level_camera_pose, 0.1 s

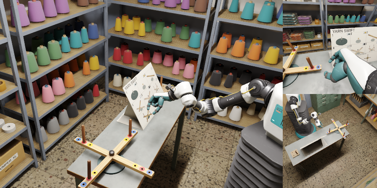R 103 836 1191, -46 83 -33, -59 0 81, 20, tips 15 22 124, 15 72 125, 6 44 74, -10 40 66, -22 39 60. Base. Camera 1044, 3 52 85, 100 -6 0
R526709548454583467441500581020t500500500i500500500m500500500r500500500l500500500 B500500500

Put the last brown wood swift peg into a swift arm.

Rl500501500 B500499496
